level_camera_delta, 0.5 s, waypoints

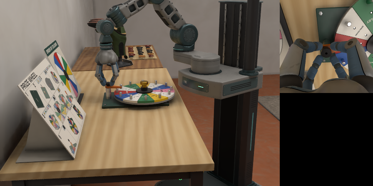R -169 450 1631, 0 100 0, 71 0 -71, 34, tips 0 -26 158, 27 0 157, 0 27 157, -26 0 158. Base. Camera 552, -1 30 95, 100 3 0

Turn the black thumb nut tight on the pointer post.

R499500500500398499499t500499500i501500500m500501500r500500500 B500500500
